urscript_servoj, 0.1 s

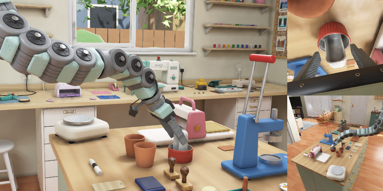R joints -36 4 23 19 29 -20 30, 729 51 86, 57 0 -82, 0 100 1, 75. Torso joints 601. Camera 187 -954 423, 37 91 -17, 93 -37 2
servoj([-0.6348, 0.0681, 0.4062, 0.3315, 0.5002, -0.3535, 0.5322])
rq_move(82)
set_torso([0.601])

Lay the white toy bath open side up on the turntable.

servoj([-0.6656, 0.0803, 0.3938, 0.3016, 0.4829, -0.3312, 0.4952])
rq_move(96)
